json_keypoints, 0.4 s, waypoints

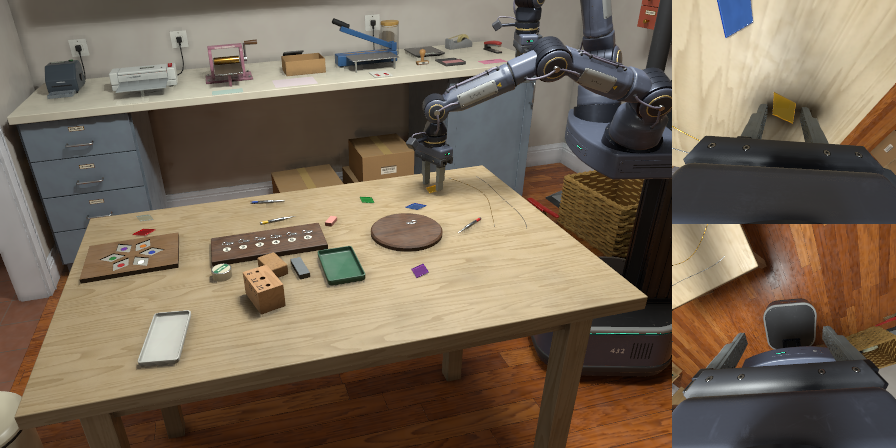R 376 31 271, 0 0 -100, 0 -100 0, 110. L 657 283 21, 0 0 -100, 59 -81 0, 47. Base. Camera 791 1777 685, 9 -88 -47, -100 -8 -5
{"right": {"points": [376.0, 30.7, 391.1, 375.8, 95.5, 271.0, 375.8, -34.5, 271.3]}, "left": {"points": [656.9, 282.3, 140.6, 676.9, 255.5, 20.5, 637.1, 309.9, 20.7]}, "base": [0.0, 0.0, 0.000]}

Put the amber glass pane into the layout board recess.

{"right": {"points": [376.1, 30.7, 391.1, 375.9, 95.5, 271.0, 375.9, -34.5, 271.2]}, "left": {"points": [657.0, 282.1, 133.1, 677.1, 255.3, 13.0, 637.2, 309.7, 13.2]}}
